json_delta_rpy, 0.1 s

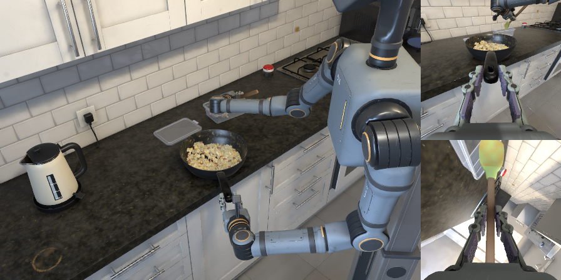R 397 -637 160, -39 -87 -32, 32 -45 83, 15. L 422 -39 112, 24 -96 -16, -97 -24 0, 30. Camera 367 845 999, 10 -80 -59, -100 -9 -4

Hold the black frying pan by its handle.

{"right": {"position": {"x": 2.8, "y": 3.5, "z": 0.4}, "rotation": {"roll": 1.8, "pitch": -5.6, "yaw": -4.7}, "grip": 0.00}, "left": {"grip": 0.00}}
